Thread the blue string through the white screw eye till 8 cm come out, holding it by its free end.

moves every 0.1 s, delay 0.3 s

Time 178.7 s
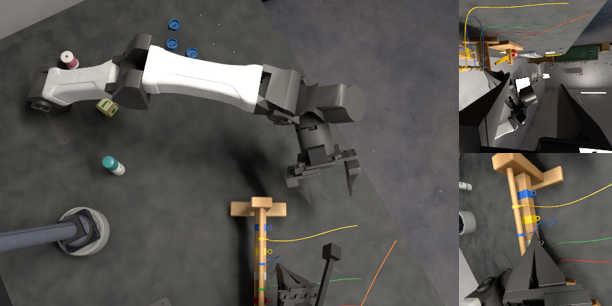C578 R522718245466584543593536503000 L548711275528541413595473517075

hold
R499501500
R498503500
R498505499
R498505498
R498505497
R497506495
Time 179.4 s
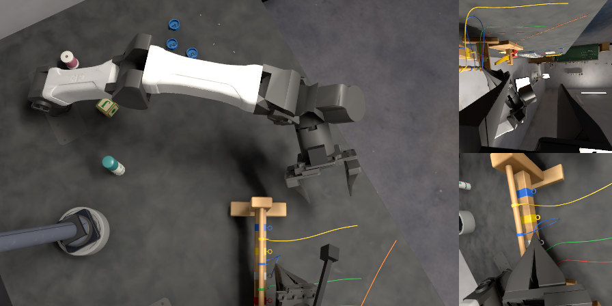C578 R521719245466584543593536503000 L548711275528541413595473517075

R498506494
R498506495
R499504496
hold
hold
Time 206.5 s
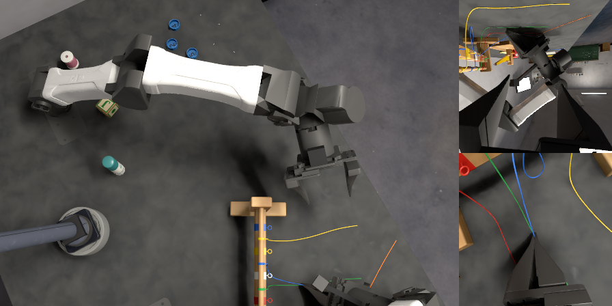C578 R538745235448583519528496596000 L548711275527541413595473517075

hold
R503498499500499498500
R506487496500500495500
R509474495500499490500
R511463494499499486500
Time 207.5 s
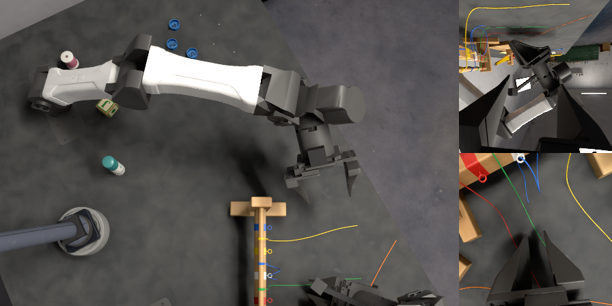C578 R541735234459590518526493596025 L548711275527541413595473517075

R501477500498497489500
R502483501499497492500
hold
R502493500
hold
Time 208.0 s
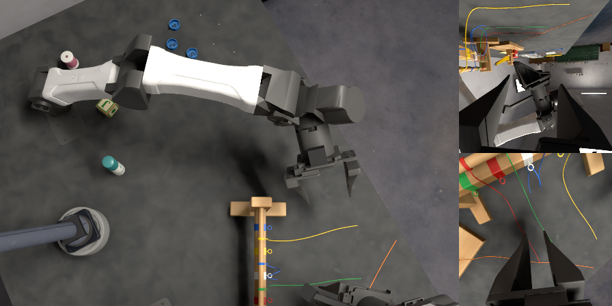C578 R543721232479597514520490598025 L548711275527541413595473517075

hold
hold
hold
hold
hold
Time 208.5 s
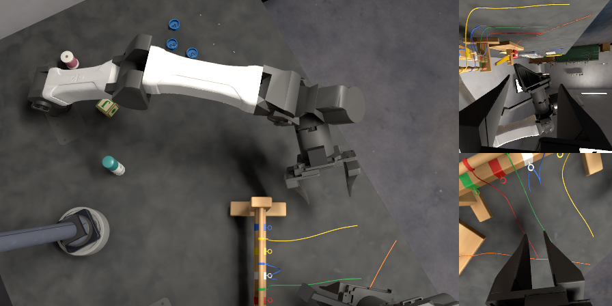C578 R543720232481597513519490598025 L548711275527541413595473517075

hold
hold
hold
hold
hold
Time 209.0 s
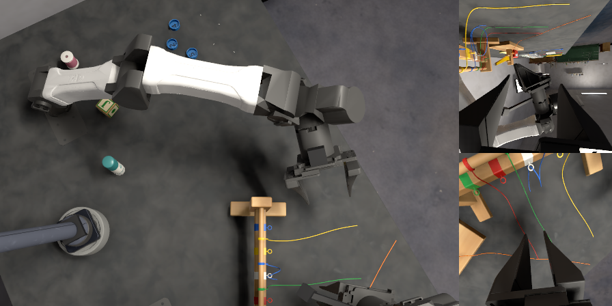C578 R543720232481597513519490598025 L548711275527541413595473517075

done
